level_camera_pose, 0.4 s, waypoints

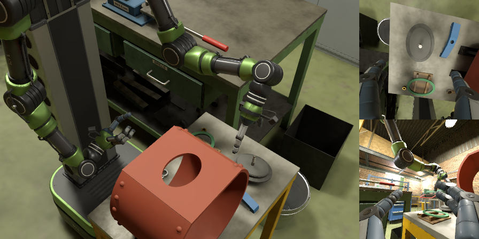R -179 1060 972, 79 -58 19, 15 -11 -98, 68, tips 0 -43 145, 12 42 146, -12 42 146. L 233 994 860, 0 100 0, -58 0 -81, 126, tips 0 75 145, 12 -74 147, -12 -74 147. Base. Camera 1169, 1 73 68, 100 -1 0
R455765493579442519515489402068t500500500i500500500m500500500 L558749465500600500442500419126t500500500i500500500m500500500 B500500500

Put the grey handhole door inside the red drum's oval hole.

R455765493579442519515488402068 L567780458500600500445500416126
